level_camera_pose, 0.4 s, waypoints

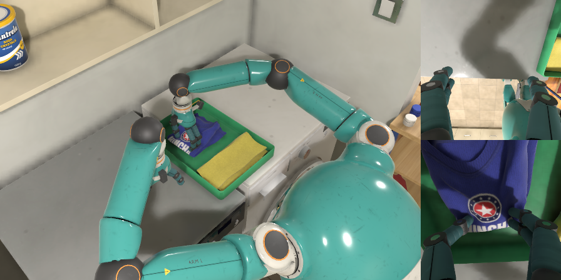R -95 974 934, 0 100 -1, 71 -1 -70, 62, tips 0 -40 145, 12 39 147, -12 39 147. L -141 837 601, 0 100 1, 71 0 70, 126, tips 0 75 145, 12 -74 147, -12 -74 146. Base. Camera 1003, -1 72 69, 100 1 0
R476743483500600499571499430062t500500500i500500500m500500500 L465709400500600501571500570126t500500500i500500500m500500500 B500500500

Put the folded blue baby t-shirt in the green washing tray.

R476744483500600499571499430073t500494500i500505500m500505500
